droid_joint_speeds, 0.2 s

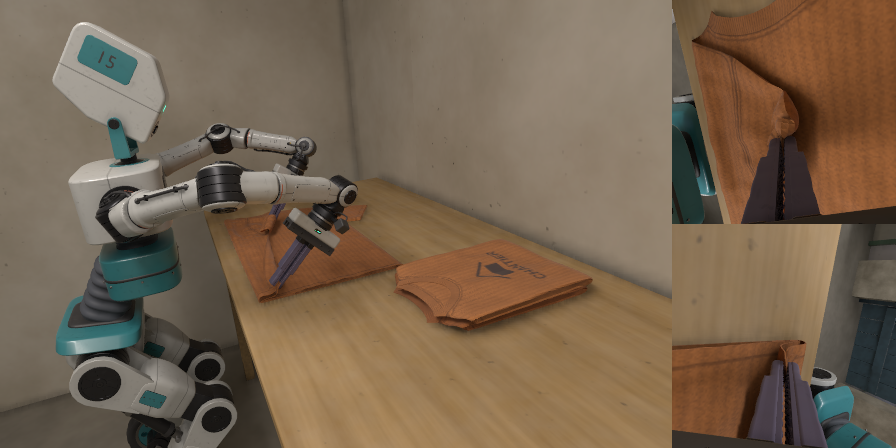R joints 113 48 -128 79 -53 115 -66, 347 -367 833, -71 0 -71, -71 0 71, 4. L joints 108 10 -125 52 -37 107 -57, 458 135 837, -57 0 -82, 82 0 -57, 3. Torso joints 196. Base. Camera 178 -1324 1284, 31 89 -32, 93 -36 -10

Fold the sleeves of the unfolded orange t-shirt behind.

[0.05, 0.06, -0.01, 0.16, -0.02, 0.00, 0.08, 0.99, 0.06, 0.09, 0.01, 0.25, 0.01, -0.08, 0.11, 0.99, 0.000, 0.000, 0.000, 0.00]
